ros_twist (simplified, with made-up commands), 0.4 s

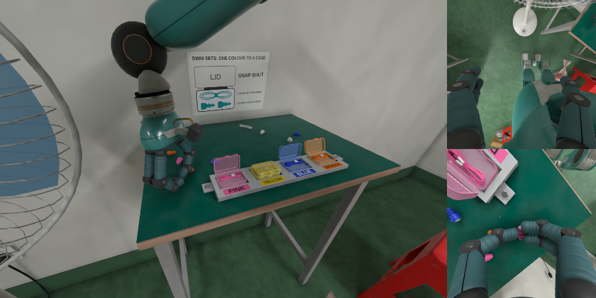R 416 -177 15, -13 -2 -99, -34 94 2, 4, tips 0 -13 129, 12 7 130, -12 10 131. L 259 169 317, 0 0 -100, 0 -100 0, 126, tips 0 75 145, 12 -74 147, -12 -74 147. Base. Head -45 31. Camera 171 -64 247, 61 -61 -51, -71 -71 0

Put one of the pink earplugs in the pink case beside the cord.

right_twist: {linear: {x: 0.001, y: -0.002, z: 0.003}, angular: {x: 0.00, y: 0.00, z: 0.00}}
right_gripper: {position: 0.000}
right_thumb: {thumb_x: 0.000, thumb_y: 0.000, thumb_z: 0.000}
right_index: {index_x: 0.000, index_y: 0.000, index_z: 0.000}
right_middle: {middle_x: 0.000, middle_y: 0.000, middle_z: 0.000}
left_twist: {linear: {x: 0.000, y: 0.000, z: 0.000}, angular: {x: 0.00, y: 0.00, z: 0.00}}
left_gripper: {position: 0.126}
left_thumb: {thumb_x: 0.000, thumb_y: 0.000, thumb_z: 0.000}
left_index: {index_x: 0.000, index_y: 0.000, index_z: 0.000}
left_middle: {middle_x: 0.000, middle_y: 0.000, middle_z: 0.000}
cmd_vel: {linear: {x: 0.000, y: 0.000}, angular: {z: 0.000}}
head: {pan: 0.00, tilt: 0.00}
